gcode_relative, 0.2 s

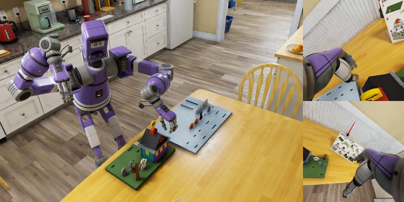R 419 -275 497, 0 0 -100, 99 -15 0, 96, tips 15 -12 123, 21 106 124, 4 106 125, -13 107 122. L 637 130 215, 5 6 -100, -94 -32 -6, 22, tips 15 -29 125, 24 -65 125, 7 -66 125, -10 -40 66. Base. Camera 1500 -505 1111, -71 44 -55, 56 83 -5

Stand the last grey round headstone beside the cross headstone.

T2 G91 G1 X-12.3 Y43.8 Z-9.7 A-0.6 B-0.2 C-0.5 S21.5
